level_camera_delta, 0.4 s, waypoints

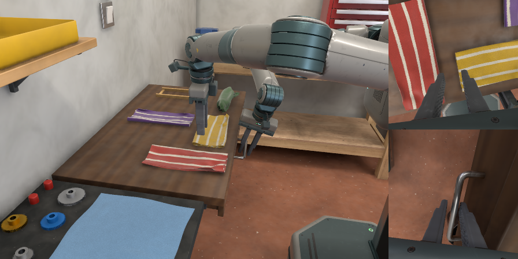R 199 612 1052, -23 95 23, -95 -27 18, 23. L 28 440 899, 3 99 13, 22 -14 97, 32. Base. Camera 1333, 0 45 89, 100 -1 0

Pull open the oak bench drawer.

R500500500500500501492 L500500500 B500500500
